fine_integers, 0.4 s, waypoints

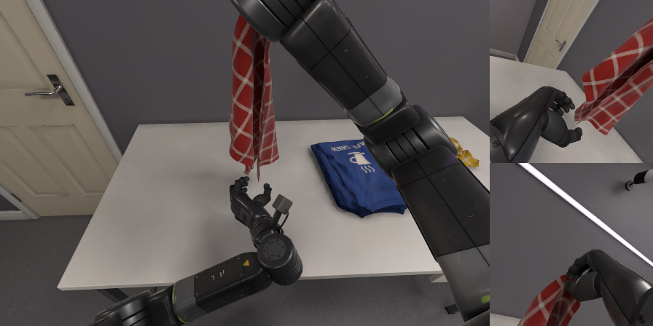R 554 -51 1403, 74 0 -67, 66 -18 73, 0, tips 15 43 122, 21 57 125, 4 58 125, -13 53 121, -28 55 109. L 452 -54 1028, 88 -36 -31, -38 -92 0, 41, tips 15 -20 124, 21 -75 125, 4 -77 125, -13 -76 122, -28 -77 109. Base. Head -3 45. Camera 73 -5 1486, 71 -4 -70, -5 -100 0
55402,-5063,140266,18952,15898,8491,0,1504,4286,12211,2109,5738,12459,426,5769,12461,-1280,5338,12148,-2806,5489,10943,45191,-5373,102781,23270,-4629,16864,4052,1519,-2039,12438,2102,-7510,12531,422,-7673,12506,-1263,-7607,12150,-2801,-7749,10923,0,0,0,-513,7805

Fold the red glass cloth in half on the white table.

55344,-5057,140233,18873,15900,8400,0,1590,4847,11970,2018,5228,12309,436,5489,12334,-1276,5394,12133,-2794,5532,10945,48423,-6087,102674,23248,-4529,16882,3160,1530,-2446,12369,2097,-7193,12530,373,-7513,12507,-1263,-7344,12151,-2760,-7509,10924,-1,30,-1,-511,7811
